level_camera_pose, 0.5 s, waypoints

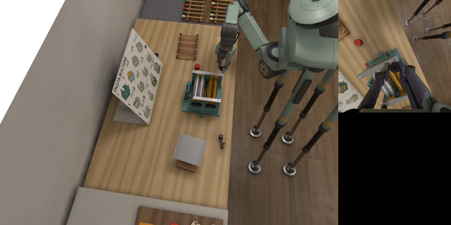R 244 1203 1024, 0 100 1, 79 0 -61, 23. Base. Camera 1387, -2 85 53, 100 2 0
R561801506500600501579500439023 B500500500

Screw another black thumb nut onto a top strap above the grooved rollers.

R561801506500600501579500439001
